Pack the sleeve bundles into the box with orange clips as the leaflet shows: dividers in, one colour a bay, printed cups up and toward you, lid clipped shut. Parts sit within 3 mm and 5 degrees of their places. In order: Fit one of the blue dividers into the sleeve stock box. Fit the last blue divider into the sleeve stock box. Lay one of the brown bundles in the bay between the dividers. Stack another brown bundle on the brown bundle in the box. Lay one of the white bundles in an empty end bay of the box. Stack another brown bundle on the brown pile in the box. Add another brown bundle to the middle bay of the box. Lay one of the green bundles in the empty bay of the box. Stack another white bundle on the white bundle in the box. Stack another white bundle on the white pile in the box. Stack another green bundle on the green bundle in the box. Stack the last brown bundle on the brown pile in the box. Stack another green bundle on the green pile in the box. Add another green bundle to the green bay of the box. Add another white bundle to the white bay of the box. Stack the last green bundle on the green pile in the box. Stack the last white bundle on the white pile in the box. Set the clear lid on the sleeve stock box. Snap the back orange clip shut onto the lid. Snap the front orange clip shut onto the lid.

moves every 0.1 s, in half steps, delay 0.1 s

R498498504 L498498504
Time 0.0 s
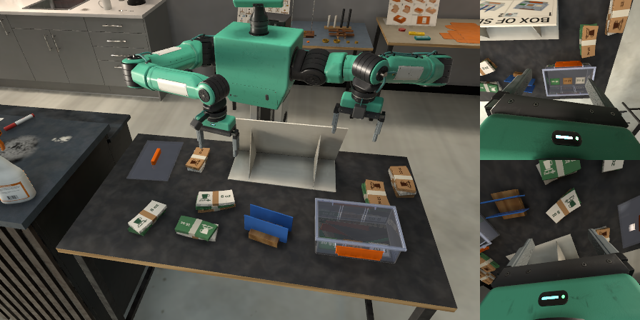C539 R473663459501600500408501540110e404619520 L579647455500600499592500461110e652618507

B500504495
B501515481
B503530463
B505542448
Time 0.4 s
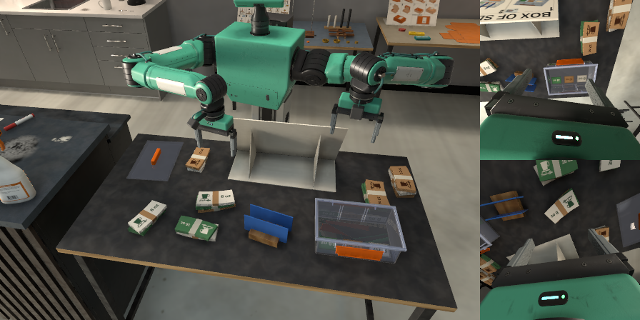C539 R471662460501600500410501543110e404619522 L576646452500600499591500458110e652618503

B506549440
B506551437
B506548441
B505539451
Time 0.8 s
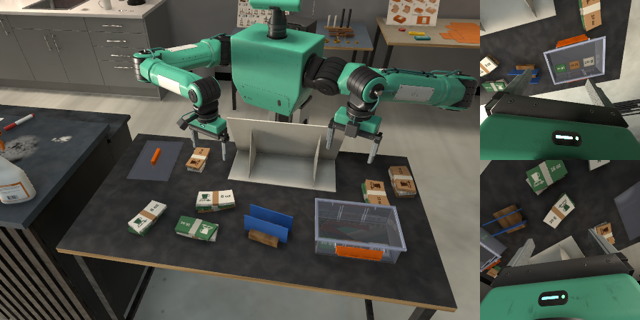C539 R466663458501600500419500559110e410619531 L568647431500600500582500442110e651618470

B503526466
B501512484
hold
hold
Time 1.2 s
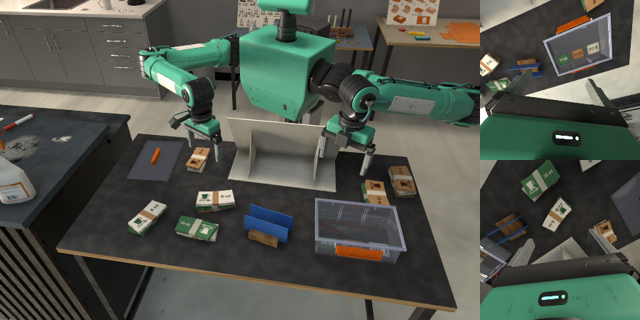C539 R462663458501600500424501565110e413619537 L562647422500600500577500436110e647618450

hold
hold
hold
hold
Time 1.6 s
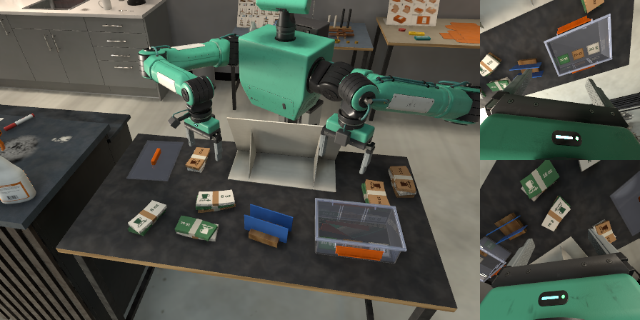C539 R462663458501600500424501565110e414619537 L562647423500600500577500436110e647618451

hold
hold
hold
R487496523500502500500 L481514502501514498460
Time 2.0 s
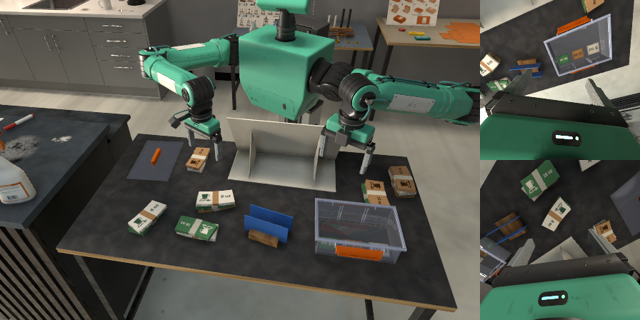C539 R462662458501600500424501565110e414619537 L562647423500600500577500436110e647618451

R473492547500504500500 L460532501504530497460e466480478
R453486577500508500500 L431552501505548494460
R438482599500512500500 L410568499506562492460
R431478613500512500500 L399576499504570491500
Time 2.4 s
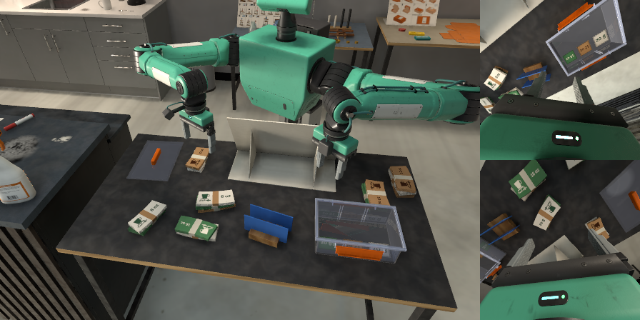C539 R455661470500600500427500568110e407619545 L551656422504600502557500418046e641614446

R429478617500512500500 L396580495502572490500
R431478618500512500500 L397584494503574488500e369482445
R432478616500512500500 L397582494501574489500e366500450
R431478618502512501500 L400580493498572490500e368506460
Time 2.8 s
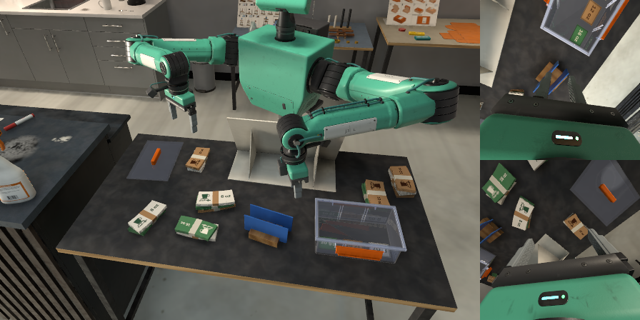C539 R440657494500600499433501575110e394619569 L529674420514599501506500400035e617606435

R430478620502512501500 L406572493498568490500e374508472
R430478620502514501500e483502631 L427554495497552492500e400510482
R431478618503514499500e491506631 L453534496497534496500e436510490
R432476616500512500500e500512632 L478516499497518501500
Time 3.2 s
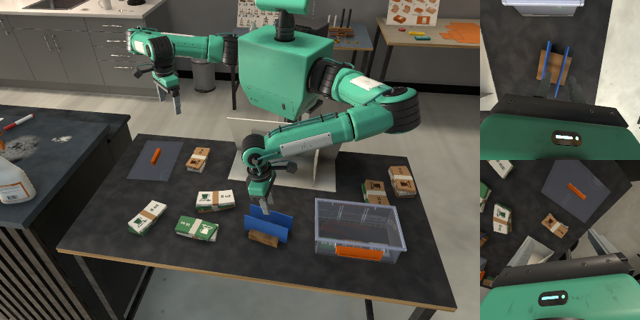C539 R424653519500600500441500581110e387620597 L510688419520598493463501407035e591608428

R432476616500512500500e509518626
R432478616502512501500e517518623
R432478616502512501500e526516618
R434478613502512501500
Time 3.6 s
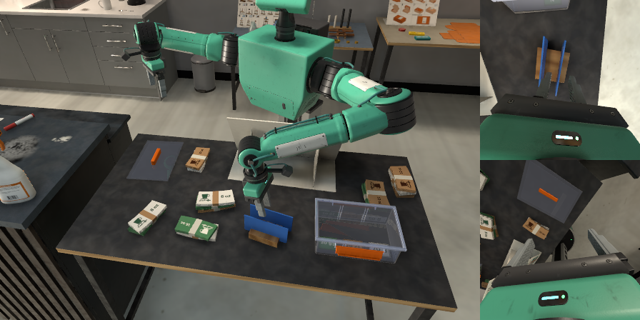C539 R409648543500600499448501586110e389623626 L509689419519598491459500409035e588608428

R439482602502512501500
R454484578502510501500
R472488551
R486492524
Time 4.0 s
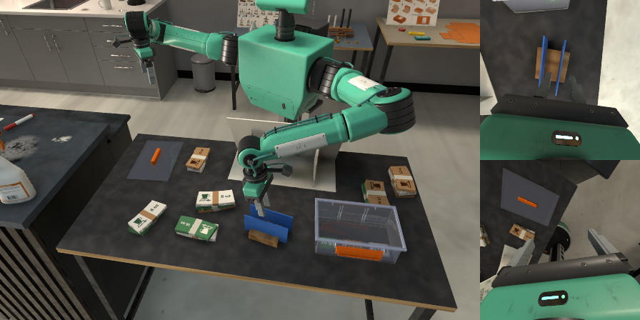C539 R398645561500600499455501589110e395627646 L509689419519598491459500409035e588608428

hold
hold
R503498499500502500500
hold
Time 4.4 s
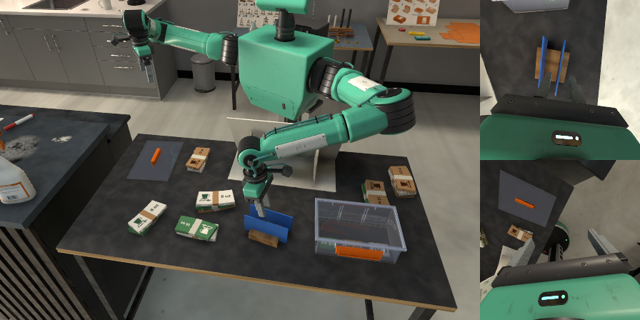C539 R396645564500600500455500589110e396628649 L509689418519598491459500409035e588608428

R504498502500500500500
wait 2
L504498500
R504496502 L504496500
hold
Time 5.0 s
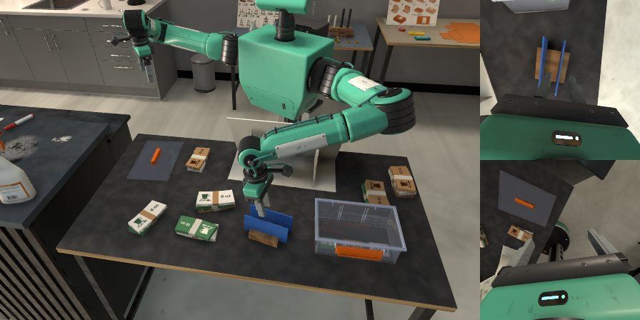C539 R396645564500600500455500589110e396628649 L509689418519598491459500409035e588608428

hold
hold
L502522501
L504548500
L505568498
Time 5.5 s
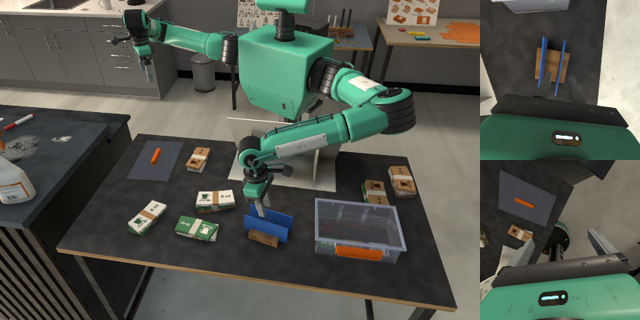C539 R397644565500600500455500589110e396628649 L509691419519598491459500409035e588609428

L504574497500498500500e477530492
L503562499
L502540501500500500500
L503520504
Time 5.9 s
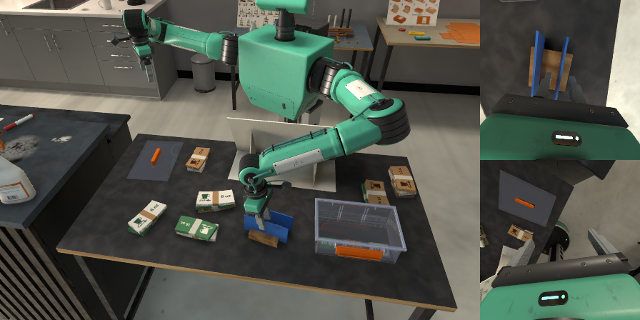C539 R397644564500600500455500589110e396627649 L509704418519598492460500409035e585615426

R504498502
hold
hold
L502498501500500500465
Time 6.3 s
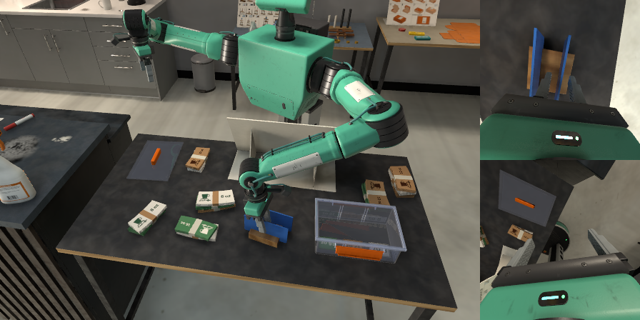C539 R397644565500600500455500589110e396627649 L509708418519598491459500409035e584616426

hold
hold
hold
hold
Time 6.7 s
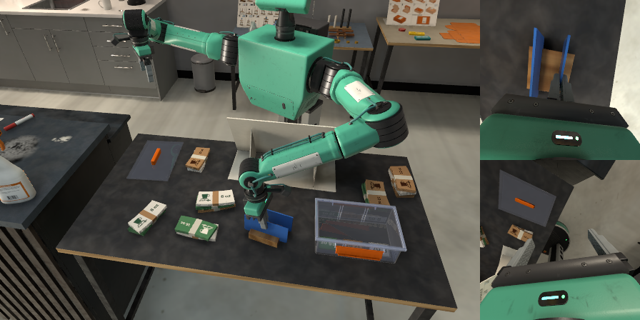C539 R397644565500600500455500589110e396627649 L509708418519598492459500409003e584616426

hold
L502484501
L502460501
L515432492500508500500
L539408478500522500500e556462513
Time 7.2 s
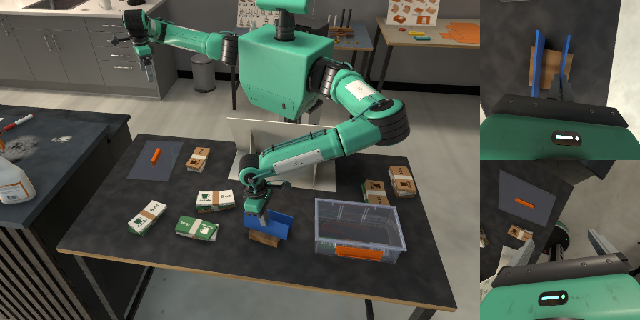C539 R397644564500600500455500589110e396627649 L509703418519598491459500409003e585615426

L568410463502540501500e585468518
L596436446502558501500e616494521
L617462444500570500500e634530525
L626474458500578500500e649556537
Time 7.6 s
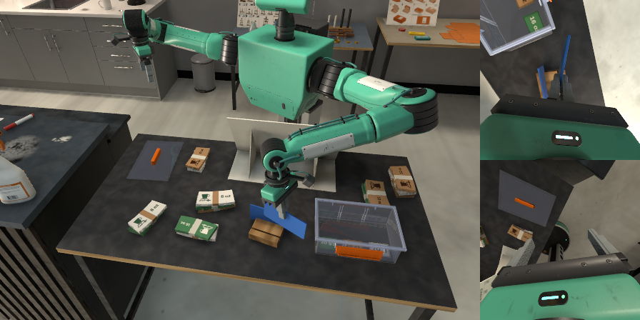C539 R397644565500600500455500589110e396628649 L526686409515598486430500428003e604610430

L628478485500580500500e650560553
L627478518500580500500e650564571
L619480543500578500500
L615490556500574500500
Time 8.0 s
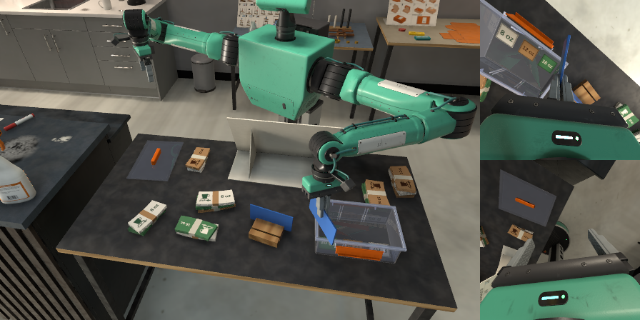C539 R397644564500600500455500589110e396627649 L553682408504598479402499479003e637623442

L591506552500560500500
L556522535501538498500
L526524519501518498500
hold
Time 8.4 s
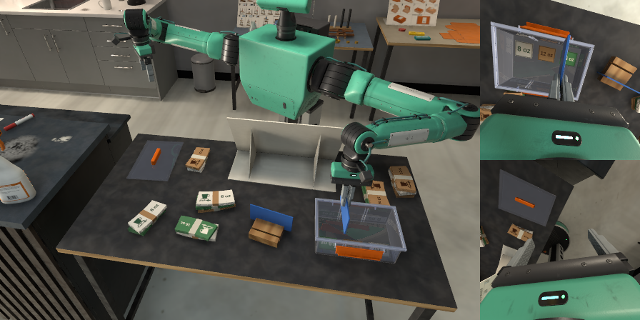C539 R397644565500600500455500590110e396627649 L570683416497598479401500515003e658639460

hold
L501498503500500500500
hold
L504502500e500506500
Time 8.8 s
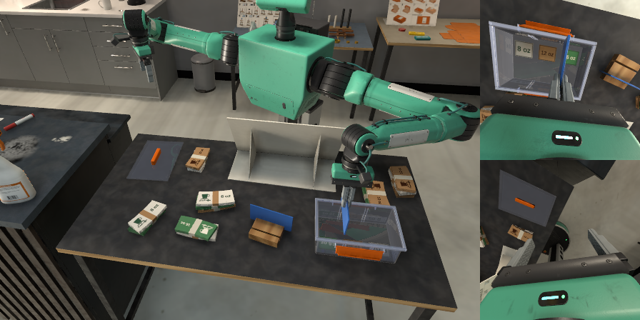C539 R397644564500600500455500589110e396627649 L571685417497598479402500517003e659640461

L509510495e503510504
L511516496e504510506
R502498501 L507518499
L504518502
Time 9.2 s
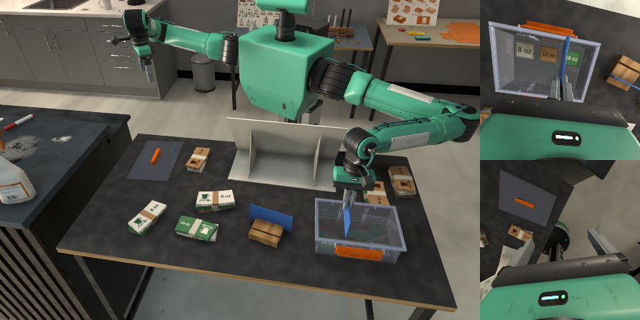C539 R397644564500600500455500589110e396628649 L572688416497598479401500517003e660642462

L501520503
L501520503
L501522503
L502534501
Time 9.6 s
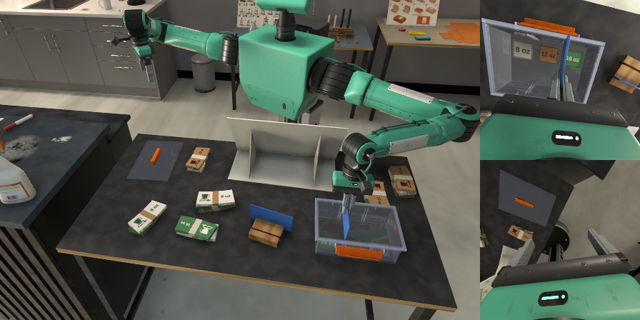C539 R397644564500600500455500589110e396628649 L572692416497598479401500517003e660642463

L502548501
L501556503
L501556503
L501544503
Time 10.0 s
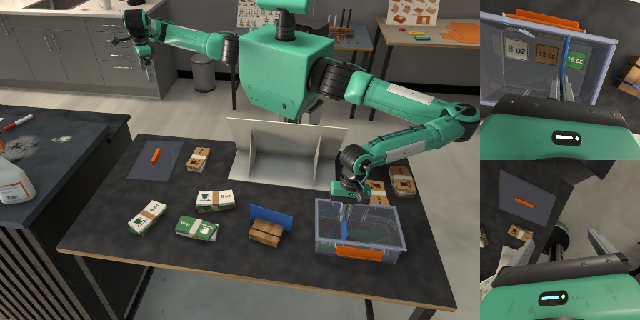C539 R397644564500600500455500589110e396628649 L572703416497598479402501517003e660641462

L501528503
L502514501
L502506501500498500500
hold
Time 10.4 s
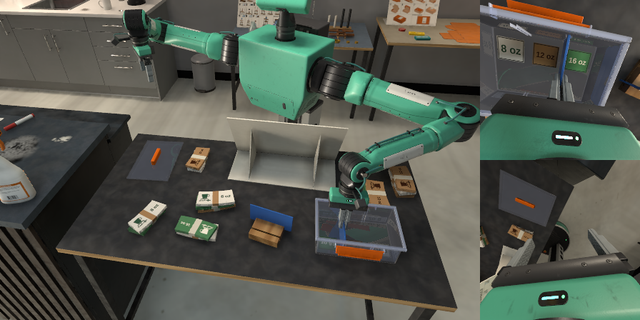C539 R397644564500600500455500589110e396627649 L572709416497598479402500517003e660641462

hold
hold
L502500501500500500500
hold
hold
hold
L502498501500500500500
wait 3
L501498503500500500531
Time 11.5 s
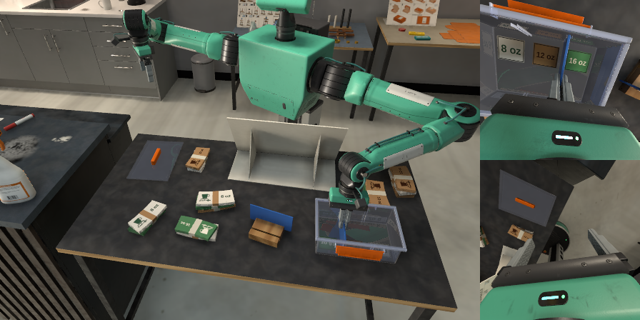C539 R397644564500600500455500589110e396628649 L572709416497597478401500517003e660641462

hold
hold
hold
L500494500
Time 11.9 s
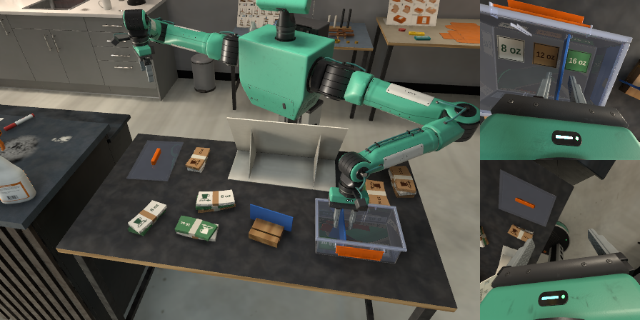C539 R397644564500600500455500589110e396628649 L572709416497598478401500517034e660641462

L501474503502500501500
L496450503502496501500
L481424507501486498500
L460412510501472498500
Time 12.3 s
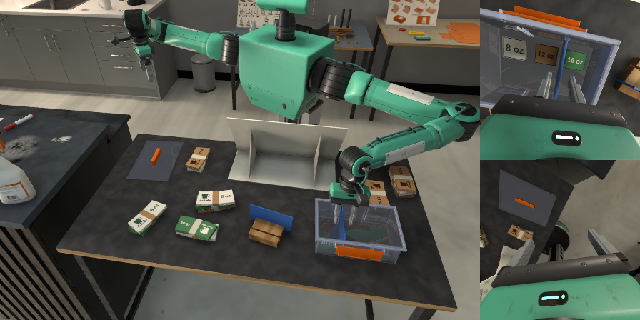C539 R397644564500600500455500589110e396628649 L571702416497598479401500514034e660641462

L426430516500450500500
L401460522500432500500
L391484524501424498500
L392494527501422498500
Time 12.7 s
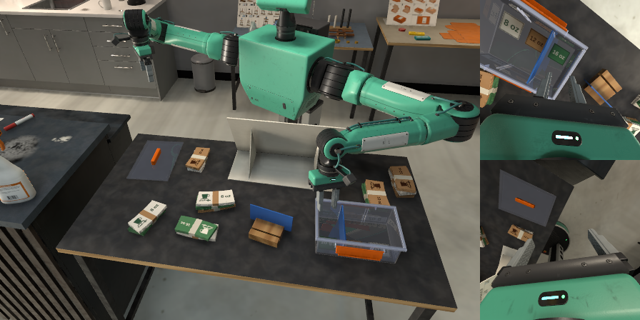C539 R397644564500600500455500589110e396627649 L554689420505598479403500475034e646630448

L392498527500424500500
L392498527499424502500
L397498527499426502500
L407500523498434499500e379474470
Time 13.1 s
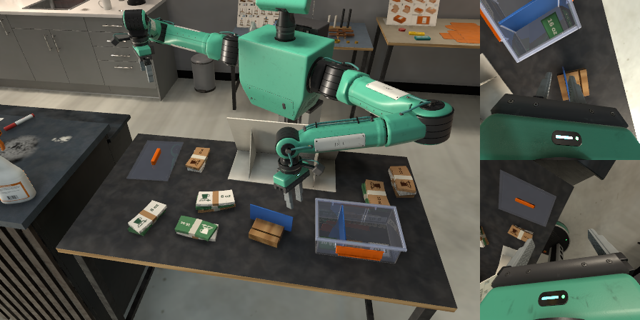C539 R397644564500600500455500589110e396628649 L533689425514598485427500431034e617620432

L430500518500450500500
L455498512499468502500
L482498505499484502500
L499498502
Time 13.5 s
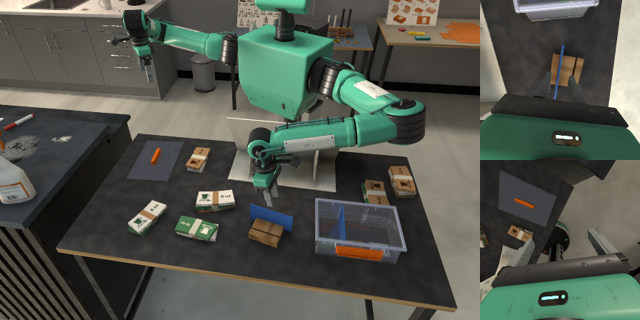C539 R396645564500600500455500589110e396628649 L516689429519598491459500409034e597616427

hold
hold
L500522500
L499548502500502500500
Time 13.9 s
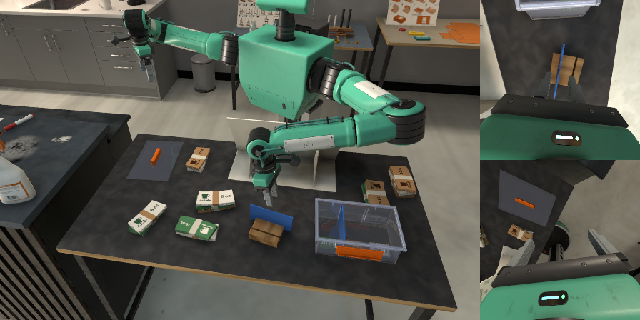C539 R397644565500600500455500589110e396628649 L516690429519598491460500408034e596616427

L498568504
L496574505e479526492
L498562504e483520494
L501542503
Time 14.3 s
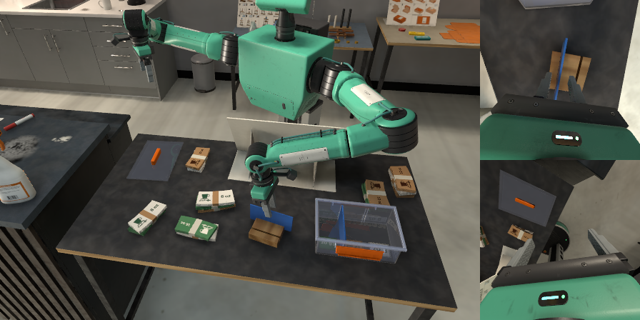C539 R397644564500600500455500589110e396628649 L515703429519598492459500409034e593621425

L504520502
hold
L502498501
hold
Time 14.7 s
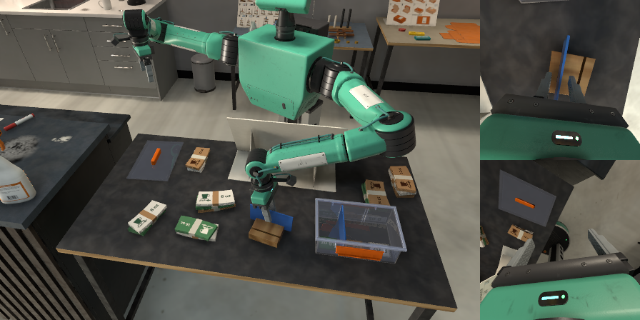C539 R397644564500600500455500589110e396627649 L515708429519598491459500409034e592623425

hold
hold
L502498501500500500466
hold
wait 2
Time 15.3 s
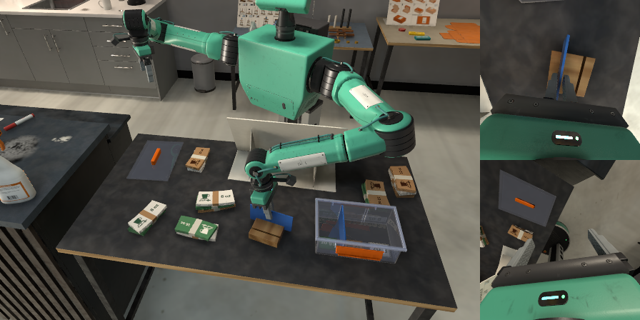C539 R397644564500600500455500589110e396627649 L514708429519598491459500409012e592623425

hold
hold
L504486502
L504462502
L502428501
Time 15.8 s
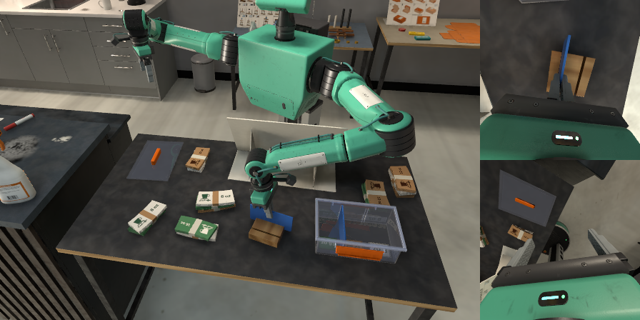C539 R397644564500600500455500589110e396627649 L515708429519598491459500409003e592623425

L502396501e514458509
L512376499500504500500e524448514
L527370495500512500500e541452517
L559394488500528500500e572472521
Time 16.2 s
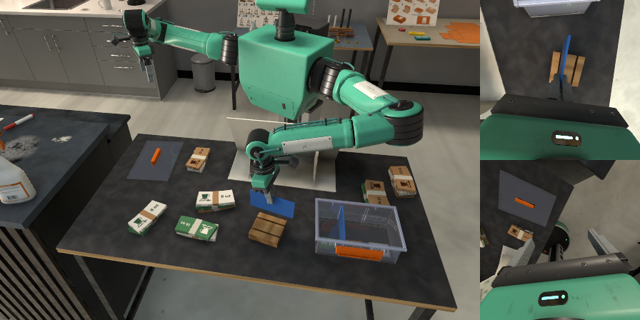C539 R397644564500600500455500589110e396628649 L515687429519598491458500409003e597615427

L596434479500546500500e607504526
L623476474503558499500e631530535
L631508471503562499500e637548547
L630526473500564500500
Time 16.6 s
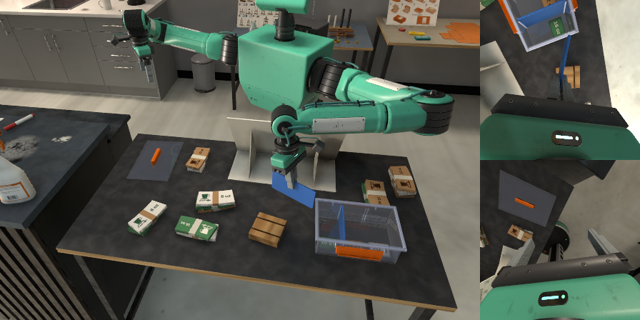C539 R397644565500600500455500589110e396627649 L533672425515598486432500426003e619614433

L627530474500564500500
L625530475500564500500
L626528473500564500500
L623528474497562501500
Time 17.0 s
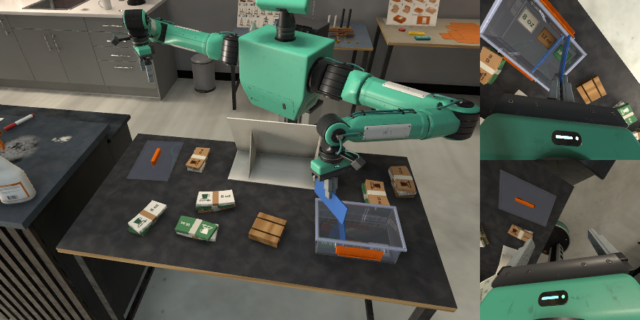C539 R397644564500600500455500589110e396628649 L558677420508598482409500460003e648631450

L619528477497560501500
L600522481498552499500e556562588
L570514487500538500500e530544558
L539508492500522500500
